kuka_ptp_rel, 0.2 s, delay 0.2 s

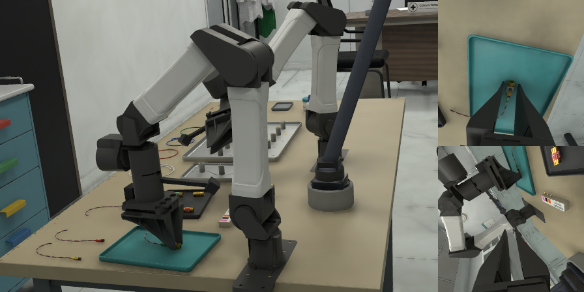R joints 45 -5 141 -16 31 -97, 248 60 944, -28 93 -25, -23 -32 -92, 15. L joints 4 -3 131 52 89 1, 248 284 820, -2 -1 -100, 6 100 -1, 24. Camera -271 1294 1333, 36 -89 -28, -93 -35 -9

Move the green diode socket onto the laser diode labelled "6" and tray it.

R: GRIP(14.8)
L: PTP_REL {A1 -0.10, A2 -1.92, A3 -2.60, A4 4.07, A5 -0.05, A6 0.02}
